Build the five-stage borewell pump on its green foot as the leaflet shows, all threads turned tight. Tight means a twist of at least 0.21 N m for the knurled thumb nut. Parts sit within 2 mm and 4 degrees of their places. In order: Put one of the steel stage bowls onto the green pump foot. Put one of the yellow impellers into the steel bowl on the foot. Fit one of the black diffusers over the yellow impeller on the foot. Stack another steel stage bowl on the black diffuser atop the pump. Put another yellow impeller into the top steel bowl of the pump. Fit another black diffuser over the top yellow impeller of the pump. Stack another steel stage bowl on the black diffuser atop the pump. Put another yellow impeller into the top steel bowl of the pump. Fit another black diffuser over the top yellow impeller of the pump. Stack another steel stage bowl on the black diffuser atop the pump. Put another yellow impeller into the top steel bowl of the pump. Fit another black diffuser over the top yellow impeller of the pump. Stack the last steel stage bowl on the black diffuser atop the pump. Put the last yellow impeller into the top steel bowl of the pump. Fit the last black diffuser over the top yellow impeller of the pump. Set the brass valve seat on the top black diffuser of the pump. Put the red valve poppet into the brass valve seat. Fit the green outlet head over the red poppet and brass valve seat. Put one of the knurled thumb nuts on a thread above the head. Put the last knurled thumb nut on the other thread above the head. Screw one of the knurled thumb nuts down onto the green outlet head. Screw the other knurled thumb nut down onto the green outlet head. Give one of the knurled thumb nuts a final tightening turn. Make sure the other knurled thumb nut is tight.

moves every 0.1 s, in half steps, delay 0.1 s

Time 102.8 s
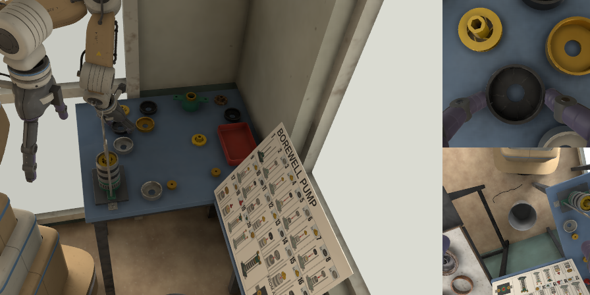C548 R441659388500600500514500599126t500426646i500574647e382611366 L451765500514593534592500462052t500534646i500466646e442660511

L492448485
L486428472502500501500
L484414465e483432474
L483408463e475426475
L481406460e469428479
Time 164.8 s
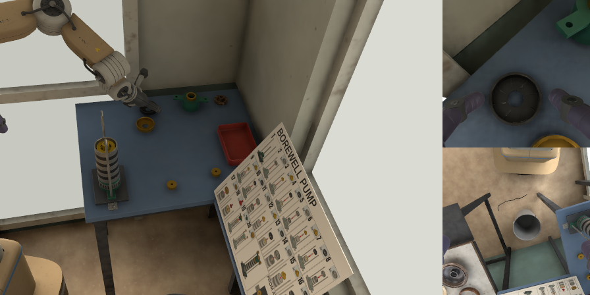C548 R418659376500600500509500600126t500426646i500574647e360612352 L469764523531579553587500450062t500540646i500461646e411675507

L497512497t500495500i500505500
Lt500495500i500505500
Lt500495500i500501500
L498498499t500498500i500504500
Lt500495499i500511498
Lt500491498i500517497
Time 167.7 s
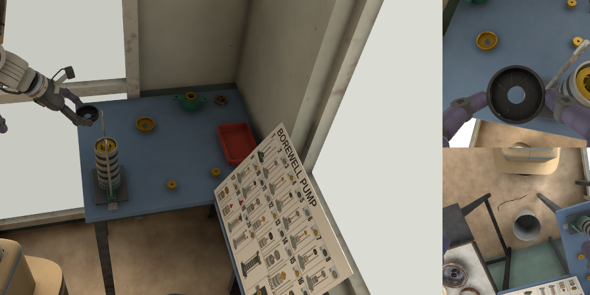C548 R418659376500600500509500600126t500426646i500574647e360612353 L434717461556578527543500410051t500534646i500466646e393619473

L510486413499520502500e511508466
L535498432499518502500e523520480
L553504454500516500500
L555506480498514499500
L549504497498512499500
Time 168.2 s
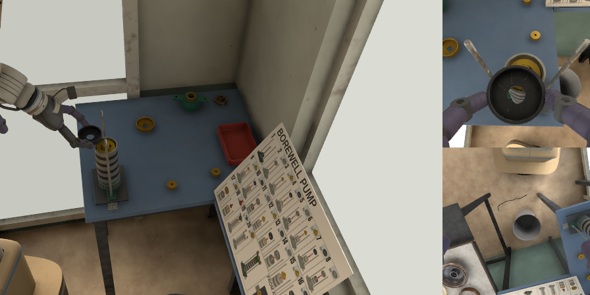C548 R418659376500600500509500600126t500426646i500574647e360612353 L444717445558579518528501404051t500534646i500466646e398623469

L526500504
L508498502
hold
hold
L504502499
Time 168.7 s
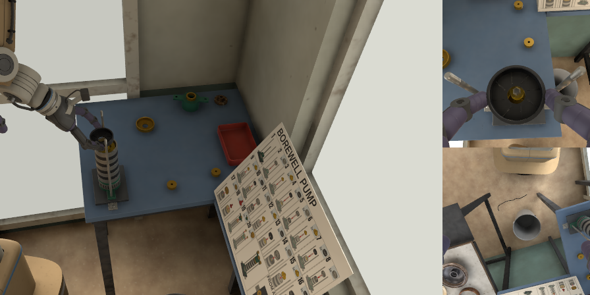C548 R418659376500600500509500600126t500426646i500574647e360612353 L448717446559579516526500403051t500534646i500466646e400625472

L510508501
L506518500
L501526498
L498520499
L498512499
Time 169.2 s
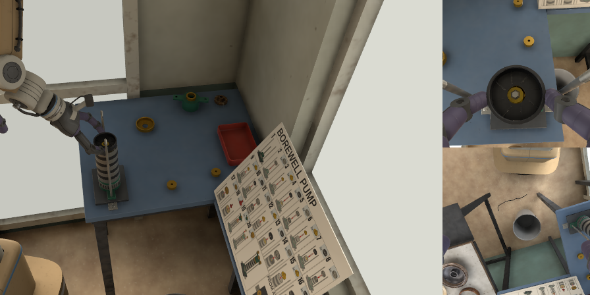C548 R418659376500600500509500600126t500426646i500574647e360612353 L450723446559579516526500403051t500534646i500466646e403628470

L496504499
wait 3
Lt500495499i500508499
L498498499t500501500i500501500
Lt500502500i500498500
hold
hold
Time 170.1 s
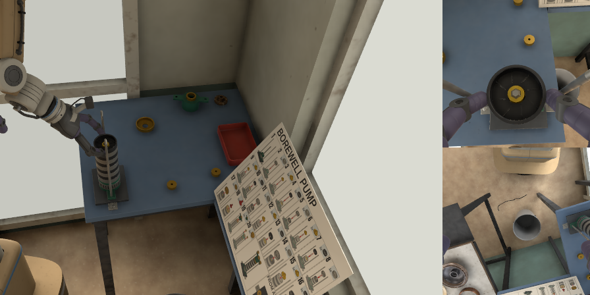C548 R418659376500600500509500600126t500426646i500574647e360612353 L449724446559579516526500403055t500536646i500464646e404629470

hold
L487492496
L477482494
L470462503500494500500
L467442519499488502500t500504500i500496500e458460518
L467438544499484504500e452458545
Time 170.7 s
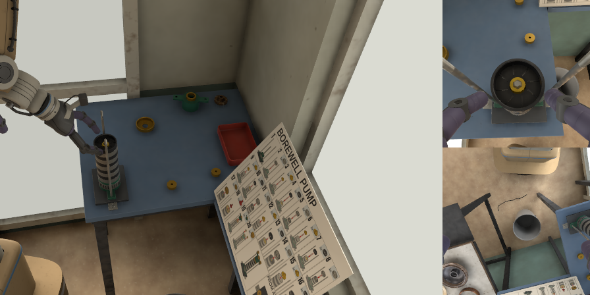C548 R418659376500600500509500600126t500426646i500574647e360612353 L445718446559579517529500404056t500536646i500464646e398623472

L466444567498482506500e451468566
L467452582498480506500
L473462590498480506500
L481478595498480506500
L490494596500478506500
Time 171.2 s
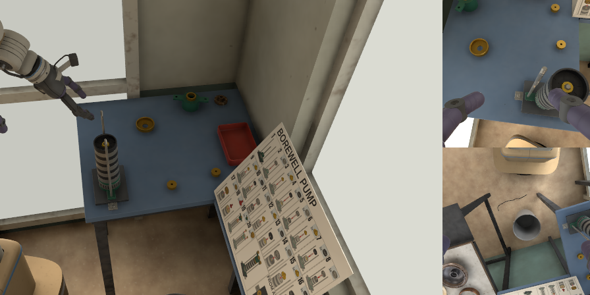C548 R418659376500600500509500600126t500426646i500574647e360612353 L437706467552582524544499410063t500540646i500460646e385619493

L507518589501478504500e502528558
L523540577499480504500e522538541
L537558561499480504500e541546524
L545570548499480504500e554552509
L551578536499480502500e564562504
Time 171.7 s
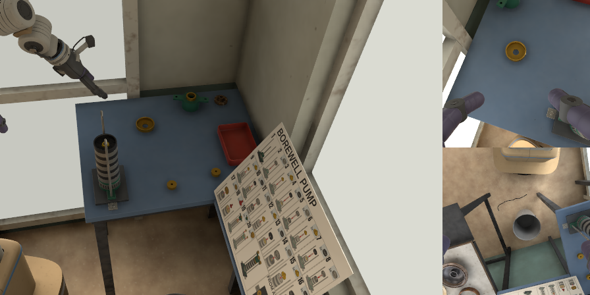C548 R418659376500600500509500600126t500426646i500574647e360612352 L442716488542585532561500420063t500540646i500460646e392629504

L554582528497482501500e566572503
L553582524497486501500e559580507
L553582524498492499500e550586508
L551582525e540592513
L549580524501500496500e531592514
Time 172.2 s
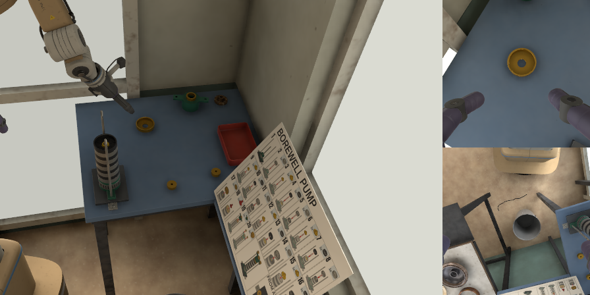C548 R418659376500600500509500600126t500426646i500574647e360612352 L457739497535587535571500429063t500540646i500460646e406651506

L544580527e523590514
L537576527e515584513
L528560524e507566511
L519544519e506552508
L510522508
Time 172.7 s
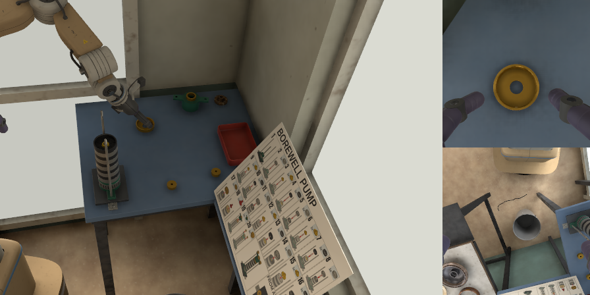C548 R418659376500600500509500600126t500426646i500574647e360612352 L467758504535587535571500429063t500540646i500460646e410667508

hold
hold
hold
L495510496500500500500
L492522498t500495500i500505500
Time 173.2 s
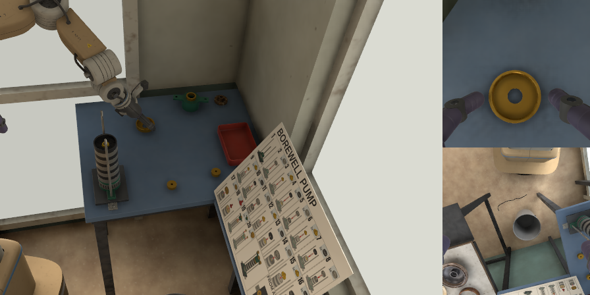C548 R418659376500600500509500600126t500426646i500574647e360612352 L469761505536586535570500429063t500540646i500460646e410671509

L496520499500498500500
L499512497t500495500i500505500
L497502497t500495500i500505500
L497498497t500500501i500501500
Lt500495499i500509499
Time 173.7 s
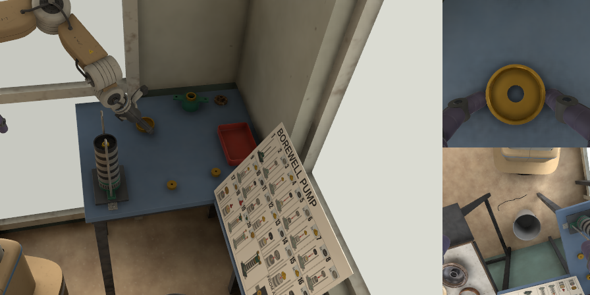C548 R418659376500600500509500600126t500426646i500574647e360612352 L468766504535587536571500430054t500535646i500464646e410673508

Lt500488497i500518496
Lt500484496i500524494
hold
Lt500484496i500525494
hold
L498494499
L498484499
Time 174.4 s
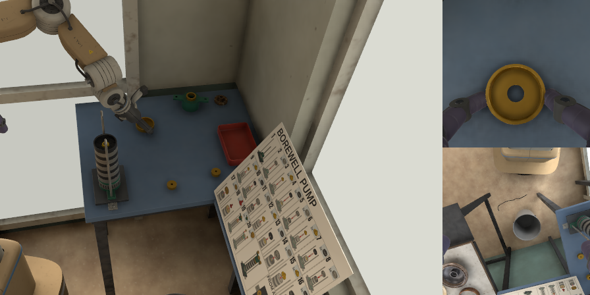C548 R418659376500600500509500600126t500426646i500574647e360612352 L468766504535587535571500430051t500533646i500466646e410673508

L497468497
L487444487
L478424478
L473410472
L470402469e491430489
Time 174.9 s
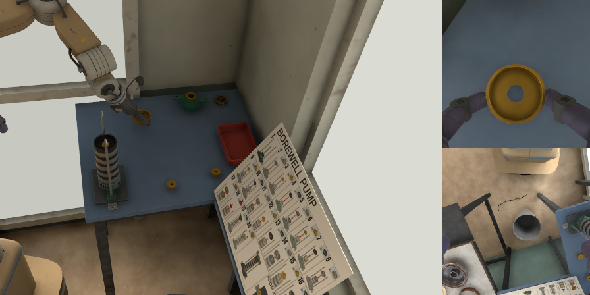C548 R418659376500600500509500600126t500426646i500574647e360612352 L464750501536587535571499429051t500533646i500466646e408665510

L468402469e488412479
L468402469501500503500e483412475
L464402461501506503500e475412475
L457410457501514503500e466420481
L451418450500518500500e463424479
